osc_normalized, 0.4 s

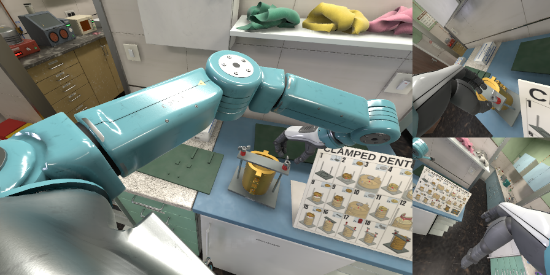R 251 -468 548, 0 0 -100, 100 1 0, 96, tips 15 -12 123, 21 106 124, 4 106 125. L 510 85 229, 0 0 -100, -10 -100 0, 29, tips 15 -25 124, 24 -69 126, 6 -68 126. Base. Head 40 44. Camera 86 53 638, 55 46 -70, 64 -77 0

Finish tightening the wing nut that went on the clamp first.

[0.000, 0.000, 0.000, 0.000, 0.000, 0.000, -1.00, 0.000, 0.000, 0.000, 0.000, 0.000, 0.000, 0.000, 0.000, 0.000, -0.063, 0.049, 0.254, 0.001, -0.001, -0.508, 0.40, 0.000, 0.000, 0.000, 0.000, 0.000, 0.000, 0.000, 0.000, 0.000, 0.000, 0.000, 0.000, 0.000, 0.000]
